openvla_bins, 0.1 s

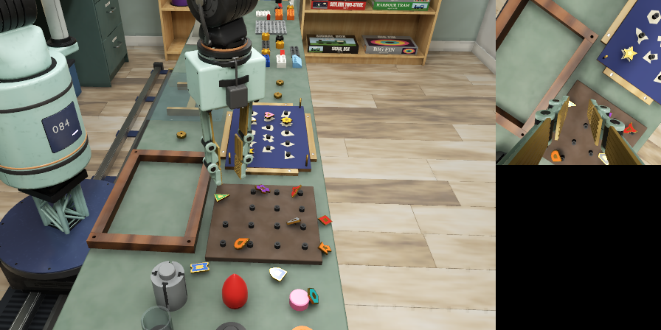R -40 7 842, 0 80 61, 91 -24 33, 38. Base. Camera 589, 0 -80 -60

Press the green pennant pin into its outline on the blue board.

126 132 125 128 132 131 55 128 128 128
